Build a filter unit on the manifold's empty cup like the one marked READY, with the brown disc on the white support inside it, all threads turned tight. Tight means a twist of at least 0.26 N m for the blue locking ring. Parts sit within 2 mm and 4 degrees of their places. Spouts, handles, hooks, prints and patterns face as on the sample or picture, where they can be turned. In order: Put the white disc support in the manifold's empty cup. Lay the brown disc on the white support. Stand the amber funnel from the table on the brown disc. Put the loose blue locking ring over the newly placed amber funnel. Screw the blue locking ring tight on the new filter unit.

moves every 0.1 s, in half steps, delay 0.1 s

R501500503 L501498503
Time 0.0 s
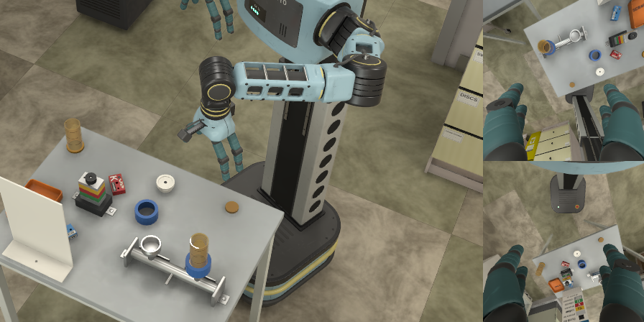C551 R498821620500600500566500425112t519434631i519566631m481566631r481434631e473757692 L504829522500600500434500575112t519566631i519434631m481434631r481566631e578786539

B500500504
B501500513
B503499526
B505499540
B506498552
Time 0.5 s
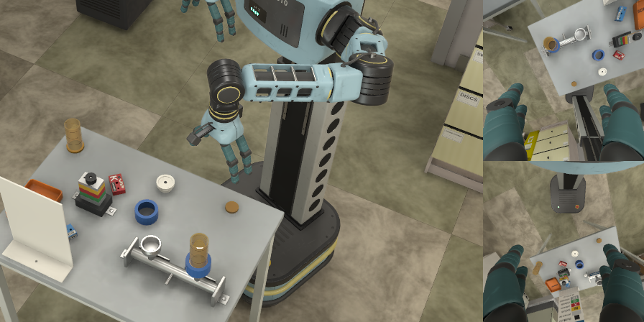C551 R499821616500600500571500430112t519434631i519566631m481566631r481434631e470757686 L512828518500600500429500570112t519566631i519434631m481434631r481566631e584786540

B506498562
B507498570
B508498576
B508498579
B508498580
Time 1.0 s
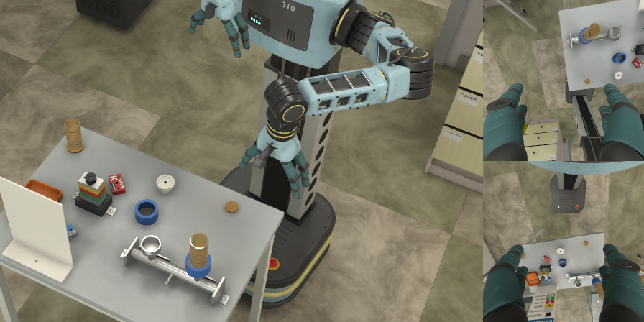C551 R508821600500600500586500449112t519434631i519566631m481566631r481434631e462757661 L544829508500600500414500550112t519566631i519434631m481434631r481566631e609786548

B508498579
B508498575
B507498568
B507498560
B505499550
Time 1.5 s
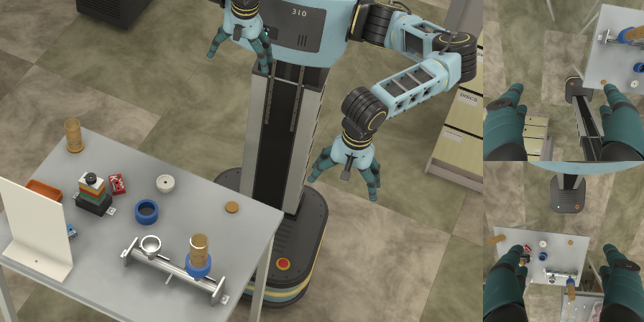C551 R520821586500600500596500473112t519434631i519566631m481566631r481434631e461757634 L579829507500600500404500527112t519566631i519434631m481434631r481566631e631786562

B504499538
B502499525
B501499512
hold
hold
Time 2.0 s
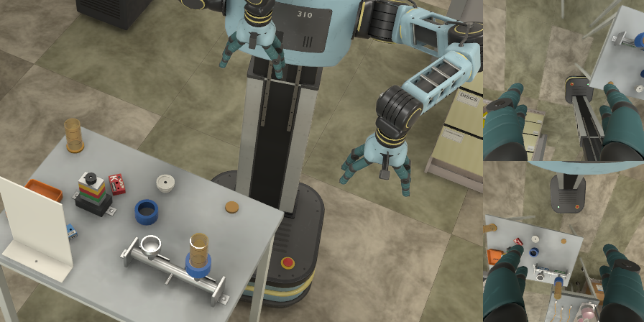C551 R525821583500600500598500481112t519434631i519566631m481566631r481434631e462757626 L590829509500600500402500519112t519566631i519434631m481434631r481566631e638786568

hold
hold
hold
R501502503 L501502503
R498514504e501516498 L498514504e498516499
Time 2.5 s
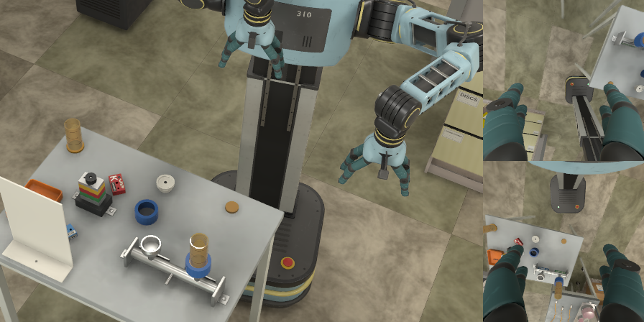C551 R525822583500600500598500481112t519434631i519566631m481566631r481434631e461757626 L590829509500600500402500519112t519566631i519434631m481434631r481566631e638786568

R498534504e501534498 L498532504e498534499
R498552504e499550497 L498552504e499552497
R499566502e500556496 L499564502e499560497
R499564502e500558496 L499562502e499560497
R499560502e499558497 L501560503e498558499
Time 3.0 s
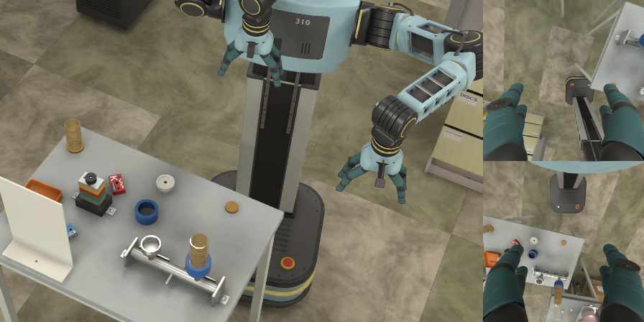C551 R525831583500600500598500481112t519434631i519566631m481566631r481434631e462765625 L589839509500600500402500519112t519566631i519434631m481434631r481566631e638795567

R500552504e500558500 L500552504e498556499
R500540504e499554502 L500540504e496550500
L498522504
hold
hold
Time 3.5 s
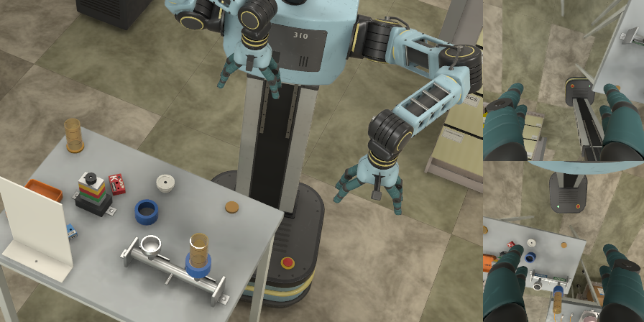C551 R525839583500600500598500481112t519434631i519566631m481566631r481434631e462774626 L589846509500600500402500519112t519566631i519434631m481434631r481566631e637803568

hold
R495506502500496500500t500508500i500492500m500492500r500508500
R490512502500492500500t500512500i500488500m500488500r500512500
R479526498500480500500t500511500i500489500m500489500r500511500e474520481
R469542495500470500500t500511499i500489499m500489499r500511499e458534469
R454562489500456500500t500511500i500489500m500489500r500511500
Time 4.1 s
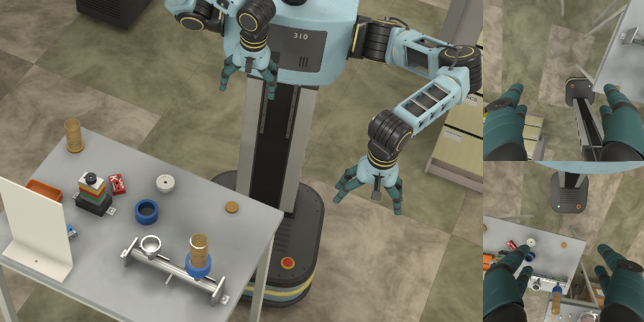C551 R523841583500600500599500487093t519446631i519555632m481555632r481445632e458777624 L590846509500600500402500519112t519566631i519434631m481434631r481566631e637803568

R444578486500444500500t500511500i500489500m500489500r500511500
R433588485500434500500t500512500i500488500m500488500r500512500
R431594486500430500500t500512500i500489500m500489500r500511500
R429596485498428499500t500511500i500489500m500489500r500511500
R429598485497428501500t500505500i500495500m500495500r500505500
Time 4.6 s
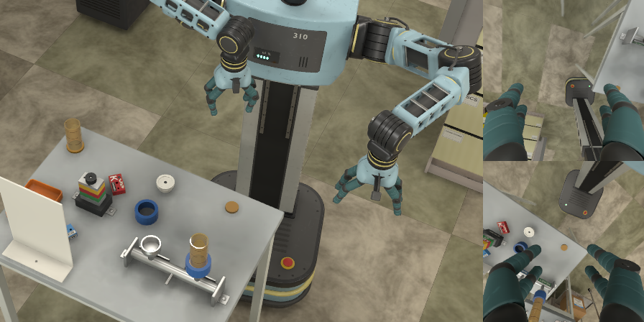C551 R511857579500600501596499527059t519464631i519539631m481539631r481461631e446788618 L589846509500600500402500519112t519566631i519434631m481434631r481566631e638803568

R427600484497426501500t500503500i500495500m500495500r500505500
R427600484499426502500t500503499i500496499m500496499r500504499
R427600484499426502500t500511498i500483497m500483497r500517497e447584497
R429598485499426502500t500505499i500493499m500493499r500507499e445598501
R427598484499426502500t500498500i500501500m500501500r500499500e447606506
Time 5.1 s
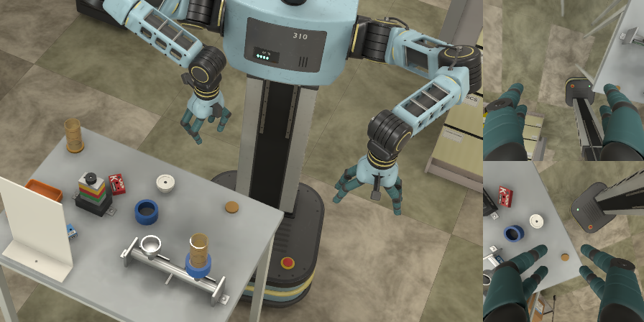C551 R497878576501600501570499571037t519474630i519527630m481527630r481473630e435804617 L589846509500600500402500519112t519566631i519434631m481434631r481566631e638803568

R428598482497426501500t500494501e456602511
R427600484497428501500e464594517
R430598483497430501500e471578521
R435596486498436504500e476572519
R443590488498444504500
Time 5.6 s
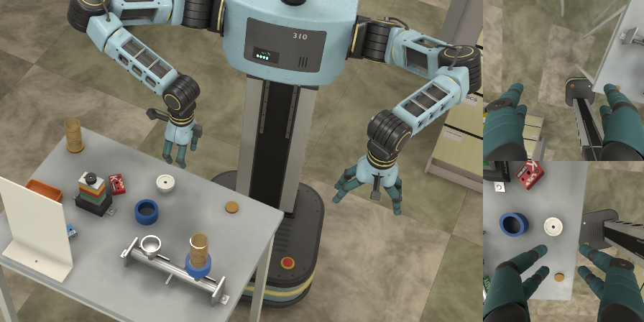C551 R483898572501600501527499596045t519469631i519531631m481531631r481469631e427822621 L589846509500600500402500519112t519566631i519434631m481434631r481566631e638803568

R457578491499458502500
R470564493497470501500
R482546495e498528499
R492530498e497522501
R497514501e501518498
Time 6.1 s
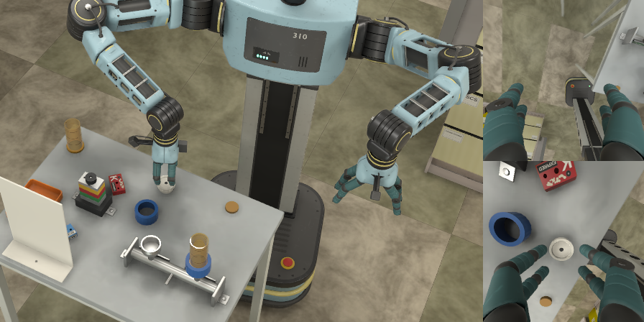C551 R475912570500600500502500600046t519469631i519531631m481531631r481469631e426830622 L589846509500600500402500519112t519566631i519434631m481434631r481566631e638803568

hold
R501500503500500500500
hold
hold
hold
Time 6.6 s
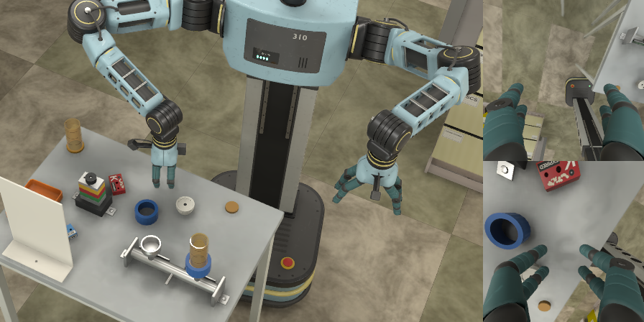C551 R475913570500600500502500600046t519469631i519531631m481531631r481469631e426831622 L589846509500600500402500519112t519566631i519434631m481434631r481566631e637804568

hold
hold
R501498503
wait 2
R505498498
R510496489
R522496475
R535494460
R549496442
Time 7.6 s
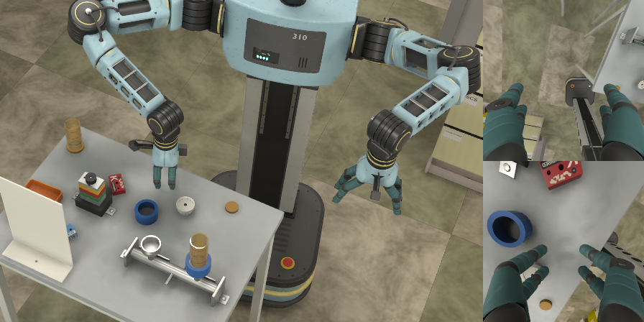C551 R477912568500600500502500600046t519469631i519531631m481531631r481469631e427830617 L589846509500600500402500519112t519566631i519434631m481434631r481566631e637804568

R560496430
R560500430
R553500438
R540502455
R527502471
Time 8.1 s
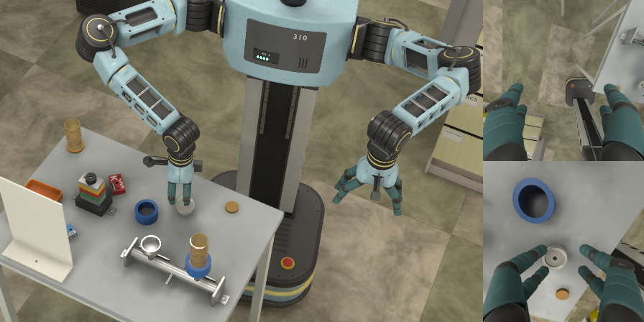C551 R488912554500600501502499600046t519469631i519531631m481531631r481469631e436829602 L589846509500600500402500519112t519566631i519434631m481434631r481566631e637804568

hold
hold
hold
hold
R499502502
R499506502
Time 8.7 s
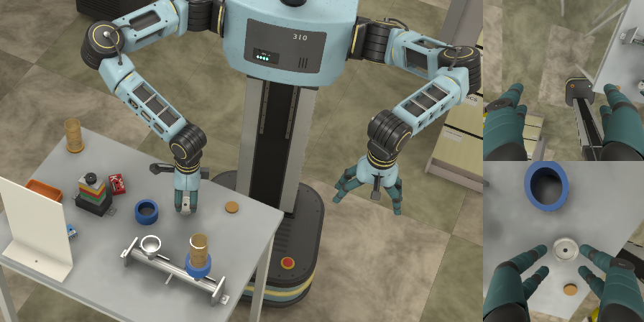C551 R490913552500600500502500600046t519469631i519531631m481531631r481469631e437830600 L589846509500600500402500519112t519566631i519434631m481434631r481566631e637804568

R498512504
R499520506
R499526506499500502500
R497528505
R498526504
